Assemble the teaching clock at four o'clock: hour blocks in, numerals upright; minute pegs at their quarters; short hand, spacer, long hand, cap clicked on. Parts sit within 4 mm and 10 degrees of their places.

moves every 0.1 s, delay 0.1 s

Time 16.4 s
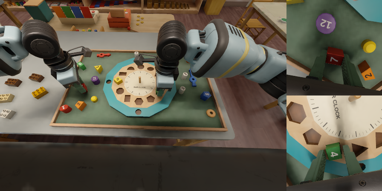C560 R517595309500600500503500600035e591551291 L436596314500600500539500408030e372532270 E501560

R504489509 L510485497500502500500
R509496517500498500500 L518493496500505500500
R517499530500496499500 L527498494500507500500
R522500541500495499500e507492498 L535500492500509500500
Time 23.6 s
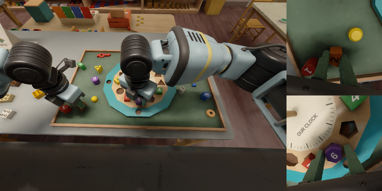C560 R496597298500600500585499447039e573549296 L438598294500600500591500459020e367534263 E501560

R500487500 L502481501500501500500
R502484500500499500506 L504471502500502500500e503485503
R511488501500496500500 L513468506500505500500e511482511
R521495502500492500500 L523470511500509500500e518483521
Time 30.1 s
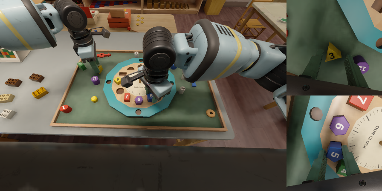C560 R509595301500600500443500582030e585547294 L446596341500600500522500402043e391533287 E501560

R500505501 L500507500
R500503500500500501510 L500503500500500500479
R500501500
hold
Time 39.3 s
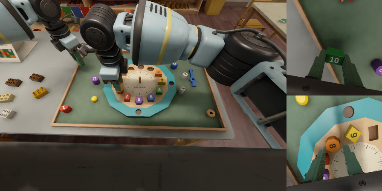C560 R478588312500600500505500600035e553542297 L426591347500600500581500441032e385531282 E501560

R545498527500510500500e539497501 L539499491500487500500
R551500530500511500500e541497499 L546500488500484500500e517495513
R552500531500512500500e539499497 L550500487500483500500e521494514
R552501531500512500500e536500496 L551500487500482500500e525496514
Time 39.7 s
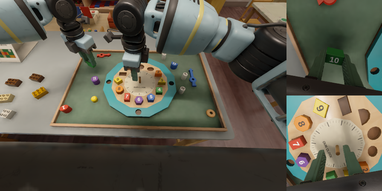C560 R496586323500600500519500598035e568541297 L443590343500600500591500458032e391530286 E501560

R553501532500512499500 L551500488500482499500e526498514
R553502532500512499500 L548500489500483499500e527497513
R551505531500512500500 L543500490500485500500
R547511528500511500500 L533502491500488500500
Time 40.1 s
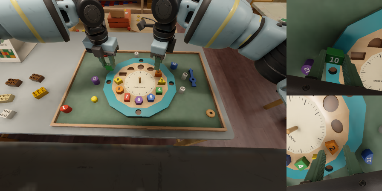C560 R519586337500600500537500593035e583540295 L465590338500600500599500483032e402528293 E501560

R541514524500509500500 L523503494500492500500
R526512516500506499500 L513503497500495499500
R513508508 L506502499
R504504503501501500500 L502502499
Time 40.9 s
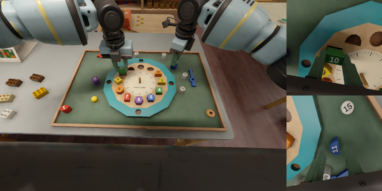C560 R538593348500600500550500587035e591544292 L476592335500600500600500497032e410529296 E501560

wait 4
R500501500 L500501500
R500504500500501500500 L500503499
R500508500 L500506499
R500511500 L500509499
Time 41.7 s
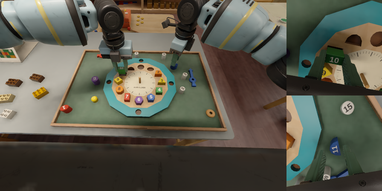C560 R538593348500600500550500586035e591544292 L476593335500600500600500497032e410529296 E501560

R500512500 L501510500
R500511500 L501509500
R500507500 L500505500
R500503500500500500479 L499502500500500500510
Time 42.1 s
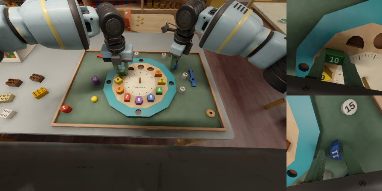C560 R538598348500600500551500586035e591547292 L477597334500600500600500497032e410531296 E501560

hold
hold
hold
R500499500
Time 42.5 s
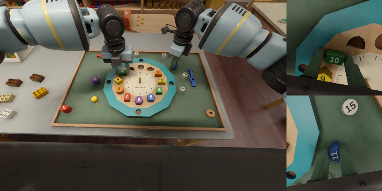C560 R538599348500600500551500586020e591547292 L476597334500600500600500497042e410532296 E501560

R500496500 L500497500
R500492500500501500500 L500492500
R498485499500504500500 L500486500
R494481499500509500500 L499484498500501500495
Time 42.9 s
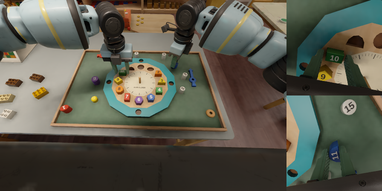C560 R538596348500600500552500585020e591546292 L476595334500600500600500497042e410531296 E501560

R485486499500520500500e490491505 L492489493500506500500e492490495
R477494498500533500500e484495506 L483495486500512500500
R470498498500542500500e480500505 L471498477500519500500
R466499497500548501500e476501506 L462500468500526500500
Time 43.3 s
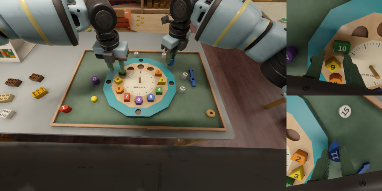C560 R530591347500600500580500560020e586543294 L471590330500600500599500484037e405527294 E501560

R465500496500550501500 L457501464500530500500
R465500497500551501500 L455500462500531500500
R465500497500551501500 L454500461499532501500
R465500497500550500500e470500503 L454500462499532501500
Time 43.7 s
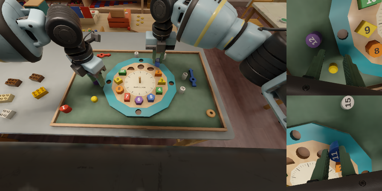C560 R515591346500600500599500488020e575544296 L452590314501600501582500442037e385528282 E501560

R465500496500551500500e470498502 L455500462499532500500
R465499496501551501500e469498502 L456500462499531500500
R466500497501551501500 L461502466500528500500
R466500497500550501500 L467504472500523501500
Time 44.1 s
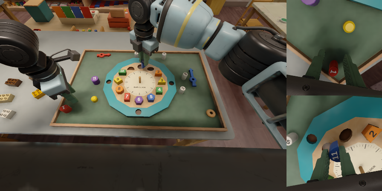C560 R499591344500600500563500423020e561544297 L433590297501600500546500411037e367530262 E501560

R469502497500545501500 L479504482499515501500
R474502498500538500500 L489503492499508500500
R483503499500526500500 L496502498
R491502499500514500500
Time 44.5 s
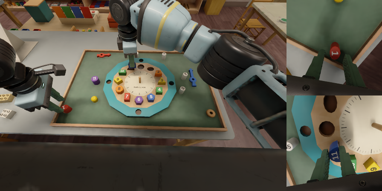C560 R487591343500600500506500400020e548544296 L424592291501600500527500404037e359533249 E501560

hold
R500500500500501500500
hold
hold
R500502500500501500500 L500502499500499500500
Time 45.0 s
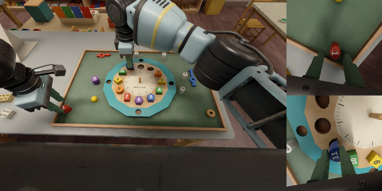C560 R485592343500600500498500400020e545545295 L424592291500600500527500404037e359533249 E501560

R501503501 L500504499500498500500
R501506501 L500508499
R501508500 L501511499
R501509500e501500501 L501512500
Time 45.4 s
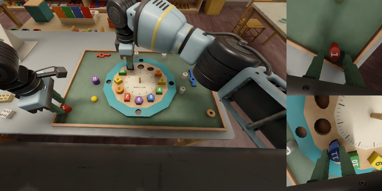C560 R485594343500600500497500400020e545545295 L424594290500600500529500404037e359534249 E501560

R500508500e501500500 L500511500
R500505500 L500507500
R500503500500500500510 L500503500500500500479
R500501500
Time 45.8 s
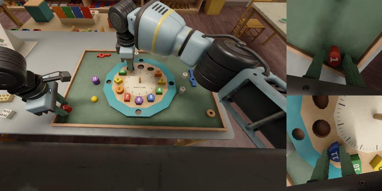C560 R486597343500600500497500400020e545546295 L425598290500600500529500404037e360535249 E501560

hold
hold
hold
hold
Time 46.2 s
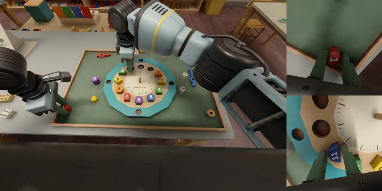C560 R486597343500600500497500400030e545546295 L425599290500600500529500404023e360535249 E501560

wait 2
R500499500
R500496500 L500496500
R501491500 L500491501
R504481499 L503481502500498500500
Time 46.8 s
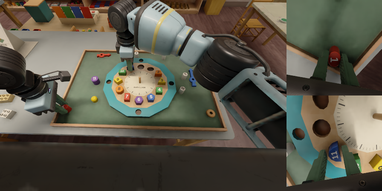C560 R486596343500600500497500400030e545546295 L425597290500600500529500404022e360535249 E501560

R509471498500498500540 L507473505500494500500
R521468495500495500500 L518475511500484500500
R535471492500493500500 L530482518500473500500
R548481489499491500500e553497503 L541491525500464501500e529483548
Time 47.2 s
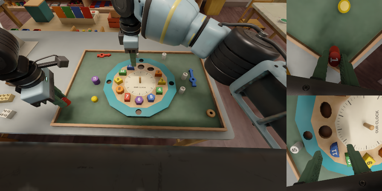C560 R493583342500600500502500400056e552542297 L430588294501600500546500411022e362532254 E501560

R555491487499490500500e559501499 L548497530500458501500e537483551
R559497486500489500500e562501494 L551499532501455500500e542488548
R559500486500488500500e562495489 L551500531501454499500e544493543
R559501485499488500500e558496485 L550500531501454499500e546494538
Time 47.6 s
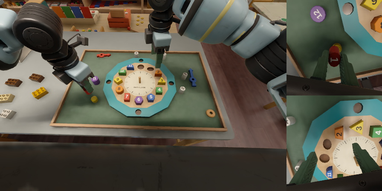C560 R516579336500600501517501402070e577541296 L451586307500600500589500455022e377526275 E501560

R559501485499489500500e556500480 L550500531500454500500e549495535
R559501486499489500500 L551500532500454500500e551496530
R558500486499488499500 L551500532501455500500e552496525
R558500486500488499500 L550501531501455500500
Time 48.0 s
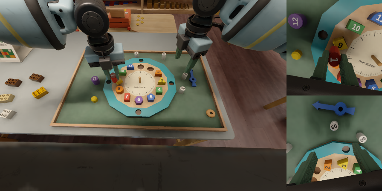C560 R542579329500600500534500406070e601540288 L473586320500600499597501523022e399523290 E501560

R558500486500489500500 L550500531501454500500
R558500486499489500500 L550502531501454500500
R557501486499489499500 L548504530501456500500e556504508
R551501488500490499500 L542509527501461500500e553506504
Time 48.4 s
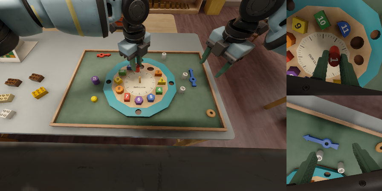C560 R568579323500600500550500414070e621541274 L496586334499600499560501580022e424524298 E501560

R541502490500492500500 L534514522501468500500e543510500
R526502493499495500500 L521513515501480499500
R513502497 L509508508501490500500
R504501499500499499500 L501504503
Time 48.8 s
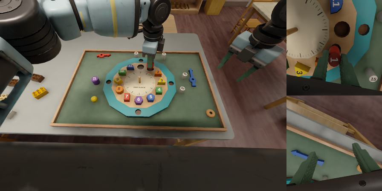C560 R583580319499600500559500419070e631541262 L509591342500600500524500597022e444528300 E501560

R501500500 L500501501500499500500
hold
hold
L500502500
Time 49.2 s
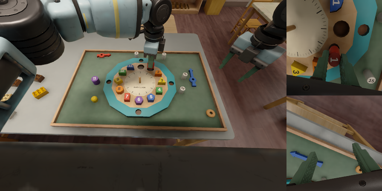C560 R584581319500600500560500420070e631541261 L509592342500600500522500598022e446528300 E501560

L500504500
L500506500
L500508500
L500510499
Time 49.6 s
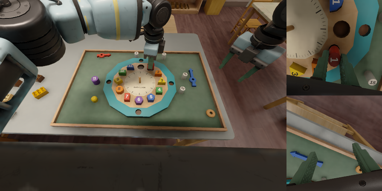C560 R584581319500600500560500420070e631541261 L509594342500600500522500598022e446529300 E501560

L500509499
L500506500
L500502501500500500510
L500501500
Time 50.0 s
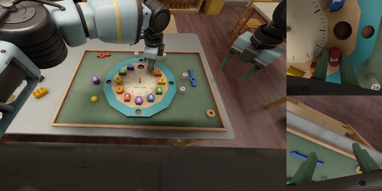C560 R584581319500600500560500420070e631541261 L509597342500600500522500598022e446531300 E501560

hold
hold
L500499500
L500496500
L500492500
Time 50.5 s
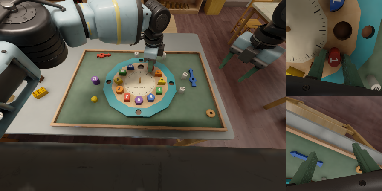C560 R584581319500600500560500420070e631541261 L509597342500600500522500598032e446531300 E501560

L500487500
L498484500500502500512
L490488497500507500500
L481495495500512500500e476492500
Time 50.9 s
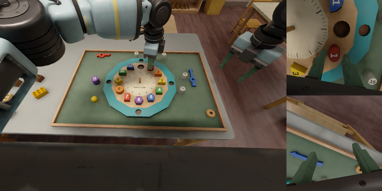C560 R584581319500600500560500420070e631541261 L509592342500600500523500597034e445529300 E501560

L466499492500522500500e462493500
L454500488500531500500e449496498
L447500486500535500500e443497494
L444500485499537500500e444498490
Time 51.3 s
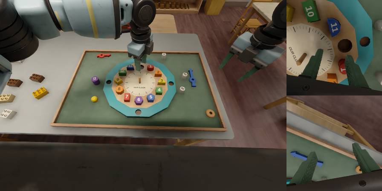C560 R584581319500600500560500420070e631541261 L495591339500600501553500585044e429526299 E501560

L443499486499538500500e444498485
L443500485499538500500
L443501485499538500500
L445501485500538500500
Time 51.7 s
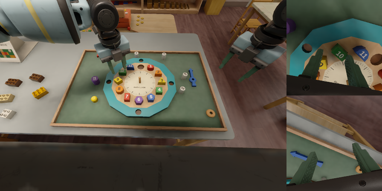C560 R584580319500600500560500420070e631541261 L470590332500600500590499543044e404526293 E501560

L452502487500533501500e460503476
L461503490499526501500e471501480
L476504494499517500500e484501488
L488503497500509500500
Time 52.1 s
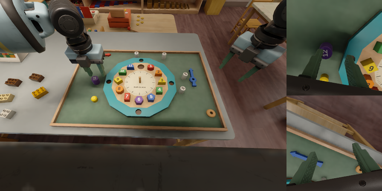C560 R584580319500600500560500420070e632541261 L449591326500600500600500495044e386527283 E501560

L496502499
hold
hold
hold
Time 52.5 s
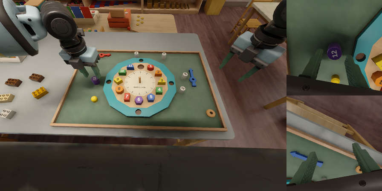C560 R584580319500600500560500420070e631541261 L446592326500600500599500487044e383527281 E501560

L500502499500502500500
L501504499500503500500
L500508499
L500510500
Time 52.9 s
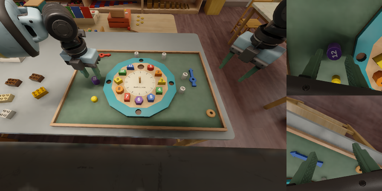C560 R584580319500600500560500420070e631541261 L446593325500600500599500484044e383528281 E501560

L500512500
L500511500
L500507500
L500503500500500500480
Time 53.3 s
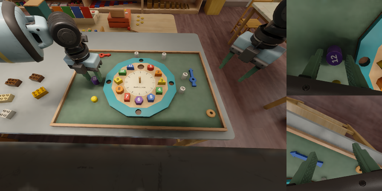C560 R584580319500600500560500420070e631541261 L446598325500600500599500484044e384530281 E501560

hold
hold
hold
R500500500500500500465 L500499500
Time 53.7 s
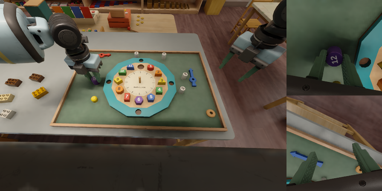C560 R584580319500600500560500420070e631541261 L446598325500600500599500484030e384531281 E501560

R499500500500498500500 L500496500
R496500499500493500500 L501491500500501500500
R491500498500483500500 L504481502500504500500
R485500497500472500500e495498507 L508474504500509500500
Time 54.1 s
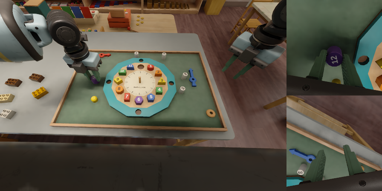C560 R583580319500600500566500425035e631541261 L447595325500600500599500483030e384530281 E501560

R480500497500461500500e494499508 L516475506500517500500
R476500496500454500500e492501511 L524482509500525500500
R475501496500451500500e491500512 L531491513500533501500
R475501496500450499500 L537498516500539500500
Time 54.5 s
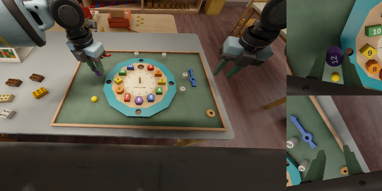C560 R573580317500600500597500476035e629541265 L455586329500600500589500454030e389526285 E501560

R474499496500450500500 L541499517500542500500e539499521
R474500495500450500500e494501508 L541500517500544500500e540500519
R475500495500451500500 L542500517500545500500e542503517
R474500495500451499500 L542501517500545499500e543505515
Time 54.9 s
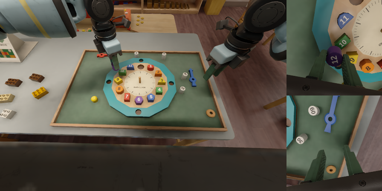C560 R562581315500600500586500550035e624542270 L472586336500600499543500410030e405526294 E501560

R474501496500450499500 L541500517501544499500e542506512
R475502496500450500500 L538499516501542499500e541505509
R475510495499451500500 L533502513501536500500e537504506
R475517495500452500500 L527504511501529500500e530504503
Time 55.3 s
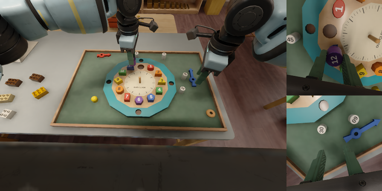C560 R551582313500600500529500596035e618542277 L490586343500600499480499402030e424529299 E501560

R478522496500458500500 L518510508500520500500
R483522497500466500500 L510513505500512500500
R489516498501478500500 L504512502
R495509499501489500500 L501508500500502500500
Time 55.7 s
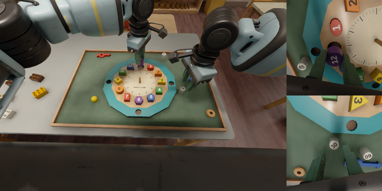C560 R542591312500600499471501596035e612546281 L497590346500600500455500411030e435531300 E501560

R498504500
L501501500
R500500500
hold
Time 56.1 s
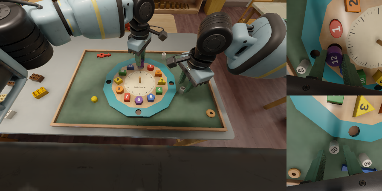C560 R542592312500600500465500594035e611548281 L497592346500600500454500411030e435533300 E501560

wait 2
R501502500 L499501500
R501504501 L499503499500499500500
R501507501 L500506499
R500510500 L500508500
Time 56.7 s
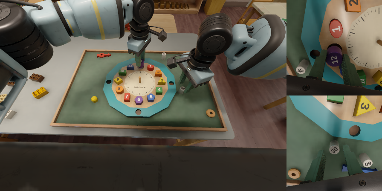C560 R542593312500600500466500594035e611548281 L497592346500600500454500411030e435533300 E501560

R500512500 L500509500
R500511500 L500508500
R500506500 L500506500
R500502500500500500479 L500503500501500500510
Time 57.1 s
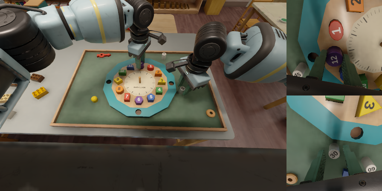C560 R542598312500600500466500594035e612550280 L497596346500600500455499411030e435535300 E501560

hold
L500500500
hold
L500499500
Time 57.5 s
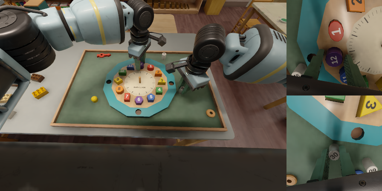C560 R542598312500600500466500594020e612551280 L497597346500600500455500411040e435535300 E501560

R500496500 L500496500
R500491500 L500492500
R499481499500501500500 L500487501500502500500
R497474498500504500500 L499485503499505500495
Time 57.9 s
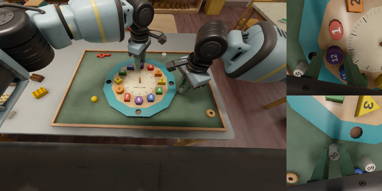C560 R542595312500600500466500594020e612550280 L497594346500600500454500411040e435534300 E501560

R492476496500511500500 L498489508499513500500
R487483493499520500500 L496496514500522500500e507498500
R481491490499530500500e487494509 L494499521500531500500e511499500
R476497487500538500500e484497511 L493500526500538500500e517502499
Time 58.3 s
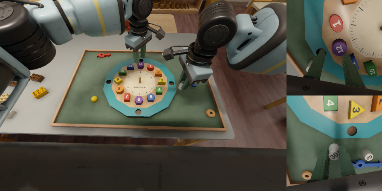C560 R538586309500600500488500599020e609546283 L496590351500600500433500426035e437533300 E501560

R473500486500541501500e481500511 L493501526500541500500e520504499
R472500485500543501500 L493501525500540500500
R471499484500544501500 L494501522500534499500
R471500484499545501500 L495503517501527499500
